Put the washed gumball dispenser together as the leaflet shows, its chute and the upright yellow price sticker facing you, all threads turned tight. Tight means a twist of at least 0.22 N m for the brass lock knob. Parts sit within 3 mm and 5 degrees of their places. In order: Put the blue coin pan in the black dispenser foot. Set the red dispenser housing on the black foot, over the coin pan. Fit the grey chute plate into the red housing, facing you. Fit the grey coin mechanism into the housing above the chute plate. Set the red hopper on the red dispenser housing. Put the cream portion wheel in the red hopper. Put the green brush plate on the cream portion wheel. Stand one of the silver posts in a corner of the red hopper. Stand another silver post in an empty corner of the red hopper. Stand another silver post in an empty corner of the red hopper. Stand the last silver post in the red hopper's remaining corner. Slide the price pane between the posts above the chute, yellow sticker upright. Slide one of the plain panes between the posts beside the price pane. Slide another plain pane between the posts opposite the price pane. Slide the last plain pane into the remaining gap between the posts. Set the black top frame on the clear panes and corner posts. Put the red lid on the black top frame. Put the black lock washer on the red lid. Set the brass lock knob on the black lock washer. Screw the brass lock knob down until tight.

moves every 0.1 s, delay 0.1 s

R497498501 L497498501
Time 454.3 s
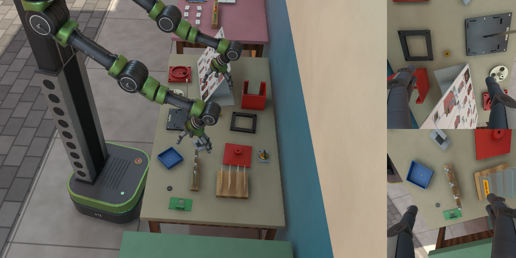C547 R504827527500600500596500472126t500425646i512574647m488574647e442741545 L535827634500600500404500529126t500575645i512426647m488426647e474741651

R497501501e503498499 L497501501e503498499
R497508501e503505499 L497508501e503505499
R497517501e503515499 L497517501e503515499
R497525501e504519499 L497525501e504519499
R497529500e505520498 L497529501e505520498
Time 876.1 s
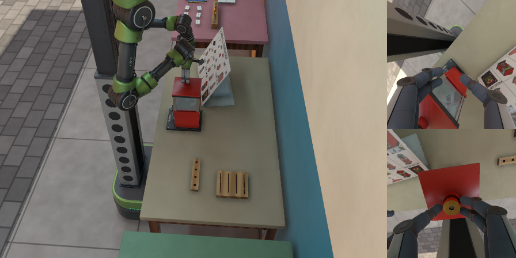C547 R495806620499600500488500401037t500472644i512526646m488525646e429772550 L487817664469592478577539551032t500525645i512476646m488476647e408760691

Rt500495501
Ri500503500
R500497500
R500493500m500501500
R500488500
R500484500
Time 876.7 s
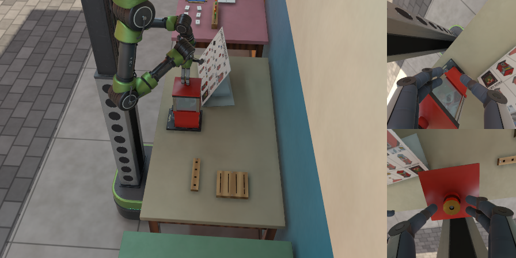C547 R495806620499600500488500401053t500465645i512535646m488534646e429772550 L487817664469592478577539551032t500525645i512476646m488476647e408760691

R503478494
R509473484
R517470470
R525471457
R529474451
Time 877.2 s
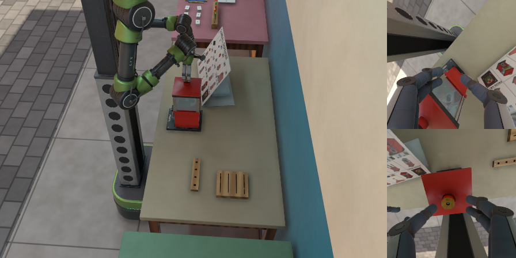C547 R497797616499600501488501401053t500464645i512535646m488534646e430773553 L487817664469592478577539551032t500525645i512476646m488476647e408760691

R529478451
R525482457
R520485464
R515489474
R510492482
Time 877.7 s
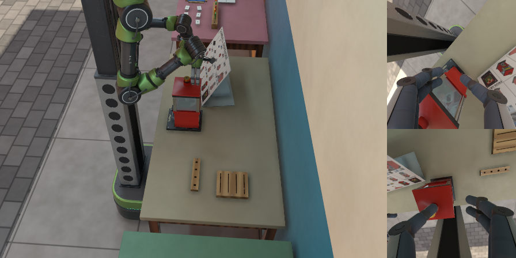C547 R508789599499600501488501401053t500464645i512535646m488535646e433774562 L487817664469592478577539551032t500525645i512476646m488476647e408760691

R506495489
R503497494
R501498497
hold
hold
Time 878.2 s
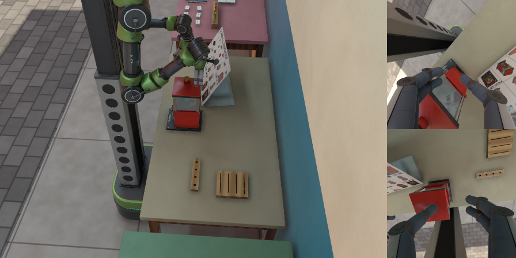C547 R511786594499600501488501401053t500464645i512535646m488535646e436775564 L487817664469592478577539551032t500525645i512476646m488476647e408760691

hold
hold
hold
hold
hold
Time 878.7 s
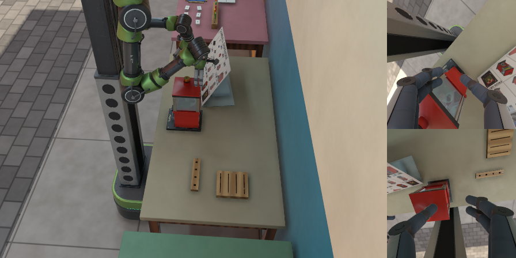C547 R511786594499600500488500401053t500464645i512535646m488535646e436775564 L487817664469592478577539551032t500525645i512476646m488476647e408760691

hold
hold
hold
hold
hold
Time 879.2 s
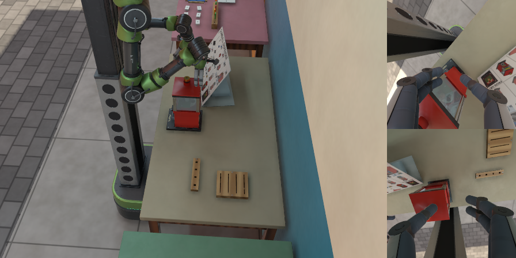C547 R511786594499600500488500401053t500464645i512535646m488535646e436775564 L487817664469592478577539551032t500525645i512476646m488476647e408760691

done
